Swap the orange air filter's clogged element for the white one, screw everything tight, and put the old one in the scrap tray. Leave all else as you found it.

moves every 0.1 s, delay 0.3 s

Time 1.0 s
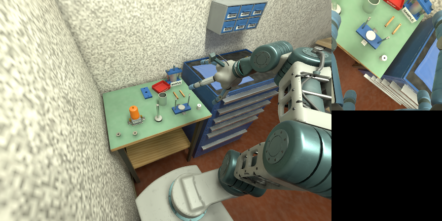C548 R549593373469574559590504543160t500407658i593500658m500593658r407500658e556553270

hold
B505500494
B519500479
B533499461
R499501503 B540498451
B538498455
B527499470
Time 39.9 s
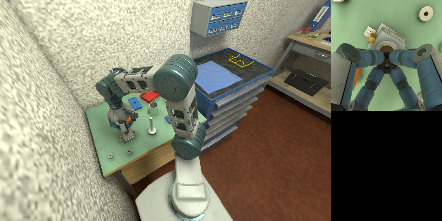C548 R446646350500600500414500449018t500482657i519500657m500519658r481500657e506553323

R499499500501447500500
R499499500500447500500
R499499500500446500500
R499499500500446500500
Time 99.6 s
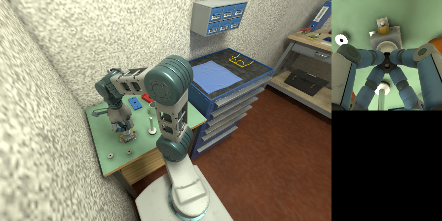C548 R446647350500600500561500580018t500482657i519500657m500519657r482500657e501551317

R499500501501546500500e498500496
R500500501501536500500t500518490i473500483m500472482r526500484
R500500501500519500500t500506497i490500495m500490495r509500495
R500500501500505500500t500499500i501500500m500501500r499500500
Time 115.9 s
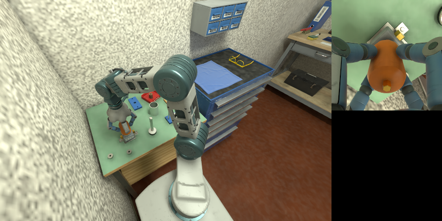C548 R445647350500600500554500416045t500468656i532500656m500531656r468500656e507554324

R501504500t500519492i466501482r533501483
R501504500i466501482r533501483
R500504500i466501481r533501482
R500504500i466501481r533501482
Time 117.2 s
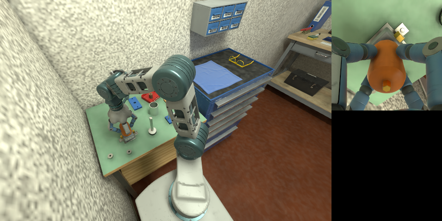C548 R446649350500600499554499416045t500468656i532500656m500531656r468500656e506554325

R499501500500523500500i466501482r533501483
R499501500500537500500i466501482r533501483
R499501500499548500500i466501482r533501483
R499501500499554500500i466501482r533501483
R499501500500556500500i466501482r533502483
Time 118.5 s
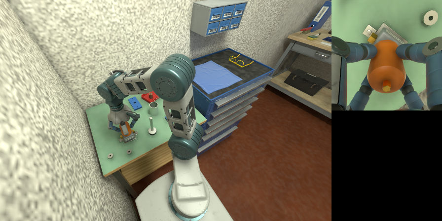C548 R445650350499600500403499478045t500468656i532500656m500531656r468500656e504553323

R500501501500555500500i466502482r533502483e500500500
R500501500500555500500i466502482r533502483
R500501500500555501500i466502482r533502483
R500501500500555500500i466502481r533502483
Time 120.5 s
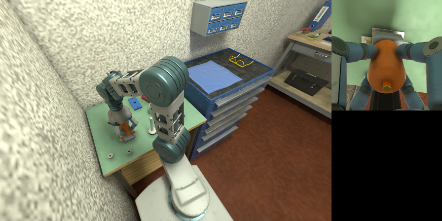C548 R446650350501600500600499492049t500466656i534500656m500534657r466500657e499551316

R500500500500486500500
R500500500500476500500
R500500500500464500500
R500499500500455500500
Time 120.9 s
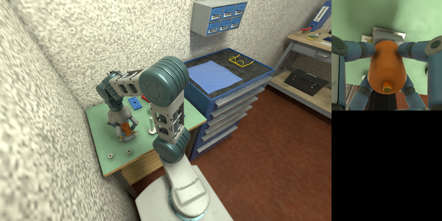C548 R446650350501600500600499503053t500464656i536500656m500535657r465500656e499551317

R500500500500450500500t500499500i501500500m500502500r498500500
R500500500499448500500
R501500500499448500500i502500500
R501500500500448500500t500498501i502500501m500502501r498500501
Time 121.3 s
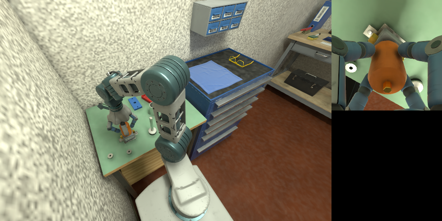C548 R446650350501600501579499561053t500464656i536500656m500536657r464500657e501551318

R500500500500449500500i502500501
R499500500500449500500t500498501i502500501m500502501r498500501
R500500501499448500500
R500500500499448500500
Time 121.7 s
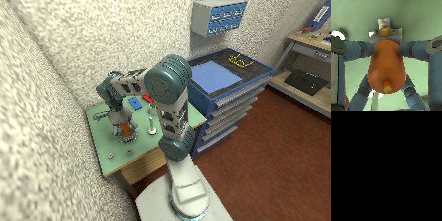C548 R446650350501600501515499599057t500462657i538500657m500538657r462500657e502552320

R500500500500448500500i501500500
R500500500500448500500
R500499500500449500500
R500500500500449500500
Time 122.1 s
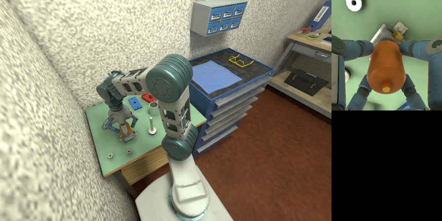C548 R446650350500600501441500581059t500461657i539500657m500539658r461500658e503552321

R500500500500448500500
R500500500500448500500
R500500500500448500500
R500500500500449500500t500501500i498500500m500497500r503500500
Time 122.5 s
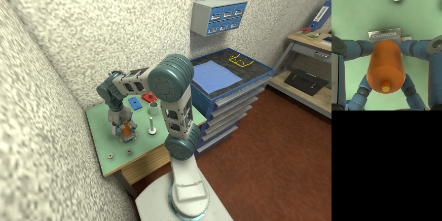C548 R446650350500600500402500518059t500461657i539500657m500539658r461500658e504552322

R500500500500455499500t500508500i491500500m500492500r508500500
R500500500500463499500t500507499i489500497m500488497r512500497
R500499500500477500500t500504500i495500500m500495500r505500500
R500499500500491501500i498500499m500497499r503500499
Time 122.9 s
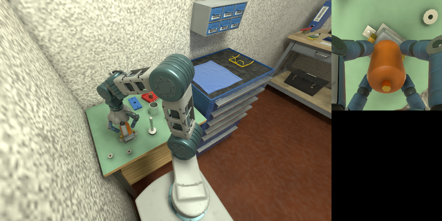C548 R446650350500600500415500447055t500463657i537500657m500537658r463500658e504553323

Rt500511496i483500494m500484494r517500494
R500500500500500500500t500520492i469500486m500470486r530500486
Rt500525488i463500480m500464480r537500480
Rt500523489i464500481
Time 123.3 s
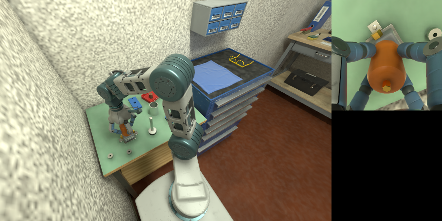C548 R446650350500600500428500431046t500467657i533500657m500532657r468500657e504553323

R500499500500510500500i465500481
R500499500500523500500m500465481
R500499500500536500500e501500501
R500499500500546500500
R500499500500551500500
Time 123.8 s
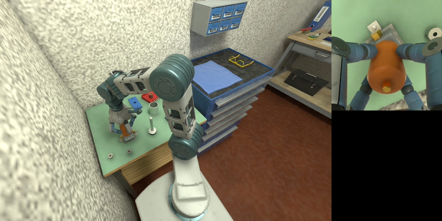C548 R446650350500600500421500438044t500468656i532500657m500531657r469500657e504553323

R500499500500553499500
R500499500500554499500
R500499500500554500500
R500499500500553500500
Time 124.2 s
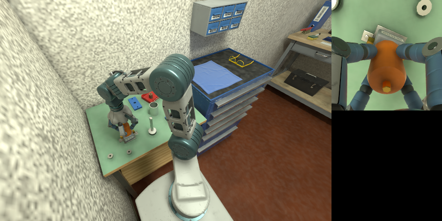C548 R446650350500600500400500502044t500468656i532500657m500531657r469500657e504553323

R499499500500553500500
R499499500500553500500
R499499500500553500500e499500500
R499499500500553500500
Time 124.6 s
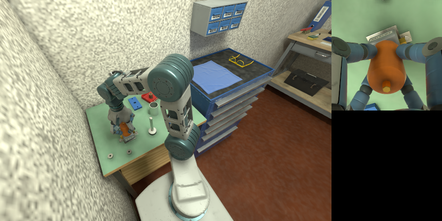C548 R446650350500600500431500572044t500468656i532500657m500531657r468500657e503552321

R499499500500553500500
R499499500500553500500
R499499500500553500500
R499499500500553500500
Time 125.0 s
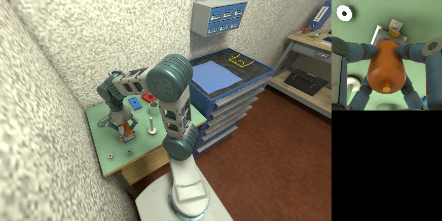C548 R446650350500600500503500600044t500468656i532500657m500531657r468500657e502552321

R499499500500553500500
R499499500500553501500
R499499500500553501500
R499499500500547500500
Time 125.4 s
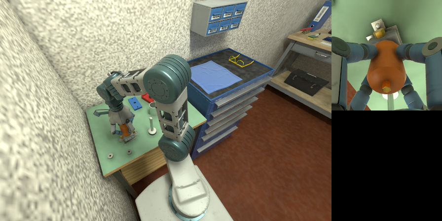C548 R446650350501600500573499568044t500468656i532500657m500531657r468500657e501551319

R499499500500538500500t500520492i468500484m500468484r533500483
R499499500500524500500t500509497i485500494m500485494r516500494e500500500
Rt500499500i501500500m500501500r499500500
Rt500497500i503500500m500503500r497500500
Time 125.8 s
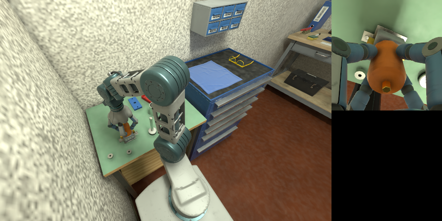C548 R446651350500600500600500503044t500468656i532500657m500531657r468500657e499551316

R499499500500498500500t500496500i504500500m500504500r496500500
R499500500500496500500
R500500501500494500500t500499500
R501500501500486500500i501500500
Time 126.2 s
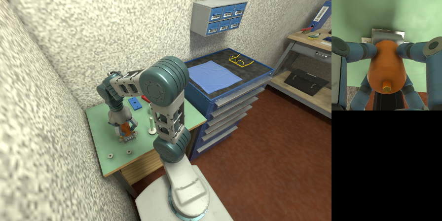C548 R446650350500600500599500488050t500466656i535500657m500535657r466500657e499551317

R501500500500477500500
R500500500500465500500i501500500m500501500r498500500
R500500500500455500500t500498500i502500500m500502500r497500500
R500500500500451500500t500498501m500503500
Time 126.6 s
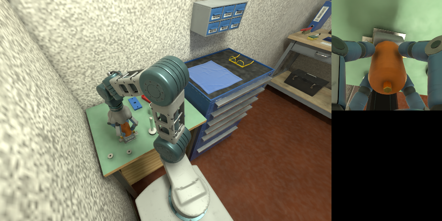C548 R446650351500600500600500504054t500464656i537500657m500536657r464500657e500551317

R500500500499449500500t500497501
R500500500499449500500i501500500
R500500500500449501500
R501500500500449501500
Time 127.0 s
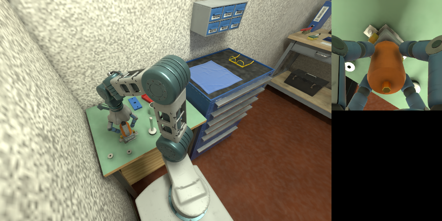C548 R445650351500600500576499564057t500462657i538500657m500538657r461500657e501552319

R501500500500449500500
R500500500500449500500
R500500500500450500500
R500499500500450500500
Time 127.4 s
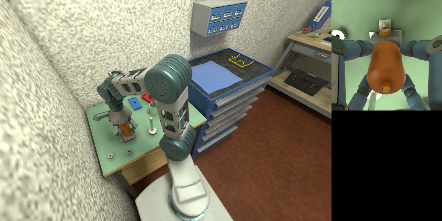C548 R446650351500600500511500599059t500461657i539500657m500539657r461500657e502552321

R500500500500449500500
R500500500500449500500
R500500500500449500500
R500500500500449500500
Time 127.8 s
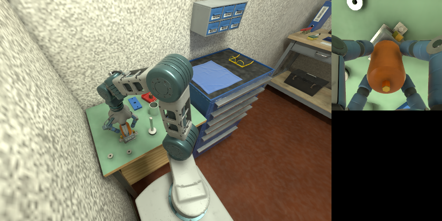C548 R446650350500600500440500580060t500461657i539500657m500539657r461500657e503552322

R500500500500450500500
R500500500500450500500
R500500500500449500500t500502500i499500500m500498500r502500500
R500500500500455500500t500509500i492500500m500492500r508500500
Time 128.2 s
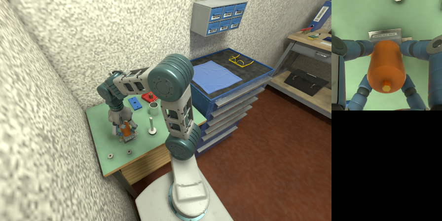C548 R446650350500600500401500516060t500461657i539500657m500539657r461500657e504553323

R500499500500464500500t500507498i489500497m500489497r511500497
R500499500501477500500t500505500i495500500m500496500r505500500
R499500500t500501500i500500501r501500500
Rt500511497i486500495m500486495r514500495
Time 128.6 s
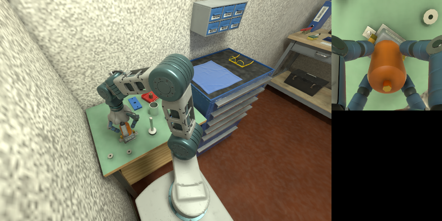C548 R446650351500600499413500450051t500465657i536500657m500536657r465500657e504553323

R500500500500500500500t500520492i471500487m500472487r528500487
Rt500525488i463500480m500464481r536500481
Ri465500481
R499499500500510500500
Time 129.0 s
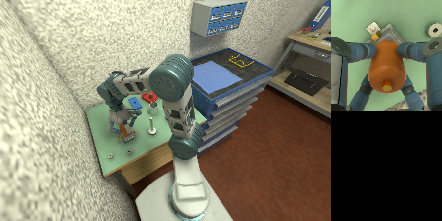C548 R446650350500600500421500438046t500468657i533500657m500532657r468500657e504553323

R499499500500524500500r534500482
R499499500500538500500
R499499500500548500500e501501501
R499499500500554500500
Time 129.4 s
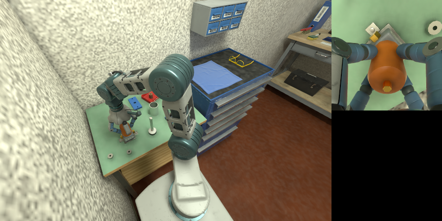C548 R446650350500600500413500451044t500469657i532500657m500532656r469500657e504553323

R499499500500556500500
R499499500500556500500
R499499500500555500500
R499500500500555500500
